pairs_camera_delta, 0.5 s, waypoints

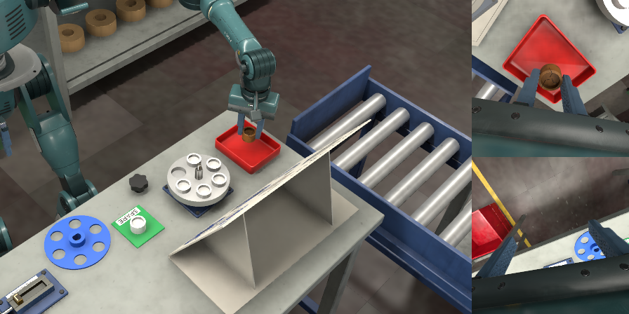R -521 6 1281, -7 68 73, 83 -37 43, 110. L 33 -63 1538, -8 67 74, -97 -23 10, 33. Base. Camera 1151, 7 -68 -73

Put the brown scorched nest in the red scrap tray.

R: position x=+0 y=+0 z=+0 | L: position x=-2 y=+12 z=+12 rotation rx=-0.1 ry=+0.0 rz=-0.1 grip=-12
